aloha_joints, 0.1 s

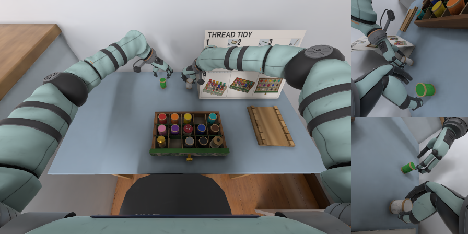R joints 93 37 -99 67 103 -37 -3, 642 -74 53, 17 -19 -97, 51 86 -8, 29, tips 13 17 104, 18 59 105, 3 59 105. L joints 79 29 -60 50 115 -71 -47, 650 67 81, 24 9 -97, -2 100 8, 47, tips 13 -10 104, 18 -69 106, 3 -69 105. Torso joints 242. Base. Head 0 52. Camera 135 0 531, 51 0 -86, 0 -100 0
[1.382, 0.508, -1.039, 0.866, 2.011, -1.239, -0.818, 0.58, 0.013, -0.010, 0.104, 0.018, -0.069, 0.106, 0.003, -0.069, 0.105, 1.616, 0.639, -1.723, 1.167, 1.803, -0.638, -0.055, 0.36, 0.013, 0.017, 0.104, 0.018, 0.059, 0.105, 0.003, 0.059, 0.105, 0.242, 0.000, 0.000, 0.000, -0.001, 0.901]

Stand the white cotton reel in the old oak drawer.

[1.381, 0.509, -1.040, 0.868, 2.010, -1.238, -0.817, 0.59, 0.013, -0.010, 0.104, 0.018, -0.069, 0.106, 0.003, -0.070, 0.105, 1.683, 0.674, -1.743, 1.212, 1.859, -0.666, -0.044, 0.18, 0.013, 0.023, 0.103, 0.018, 0.054, 0.105, 0.003, 0.057, 0.105, 0.242, 0.000, 0.000, 0.000, -0.001, 0.901]
